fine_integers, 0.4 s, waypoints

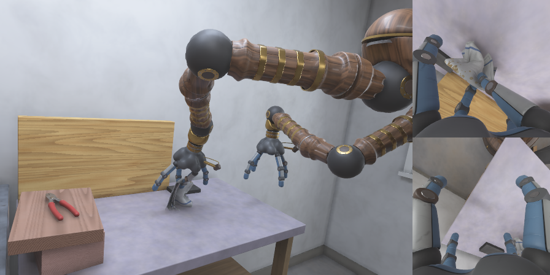R 609 39 1033, 0 0 -100, 20 98 0, 195, tips 0 -108 179, 109 0 179, 0 108 179, -108 0 179. L 696 439 1000, 37 -1 -93, -93 2 -37, 0, tips 0 1 179, 116 0 177, -2 -18 181, -115 0 177. Camera -236 1004 1385, 80 -57 -16, -56 -82 11
60939,3910,103320,-3086,-31225,-2,19540,0,-10788,17939,10851,1,17921,-1,10819,17907,-10844,3,17910,69551,43858,100031,-19911,20435,-3900,0,0,50,17933,11598,0,17659,-172,-1800,18069,-11523,3,17699

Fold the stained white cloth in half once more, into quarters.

63045,4339,104185,-9419,-29100,-1395,16543,0,-9336,17942,8914,2,17937,-3,8900,17923,-8950,2,17924,70443,42240,104270,-18800,22623,-2978,0,0,-3166,15700,11567,0,17672,9,2800,14443,-11582,2,17716
